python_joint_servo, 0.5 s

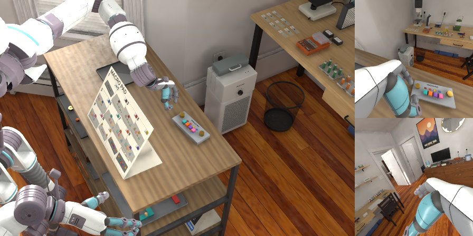R joints 49 71 -13 123 -114 61 -91, 652 -322 510, 41 70 -58, 88 -48 4, 119, tips 21 -14 152, 30 130 154, 6 130 155. L joints 96 80 -107 124 43 -76 153, 571 458 130, 42 -25 -87, -6 -97 24, 19, tips 24 -31 133, 25 -86 136, 9 -55 92. Torso joints 552. Base. Camera 990 -926 1702, -18 63 -75, 95 30 2
right.servo_j([0.848, 1.233, -0.224, 2.146, -1.985, 1.068, -1.594])
right.gripper.move(0.119)
right.move_thumb(0.021, -0.014, 0.152)
right.move_index(0.030, 0.130, 0.154)
right.move_middle(0.006, 0.130, 0.155)
left.servo_j([1.667, 1.392, -1.861, 2.156, 0.757, -1.332, 2.667])
left.gripper.move(0.019)
left.move_thumb(0.024, -0.031, 0.133)
left.move_index(0.025, -0.086, 0.136)
left.move_middle(0.009, -0.055, 0.092)
torso.move(0.552)
base.move(0.000, 0.000, 0.000)

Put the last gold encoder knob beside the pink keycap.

right.servo_j([0.850, 1.233, -0.224, 2.147, -1.985, 1.069, -1.593])
left.servo_j([1.668, 1.399, -1.856, 2.160, 0.762, -1.333, 2.669])
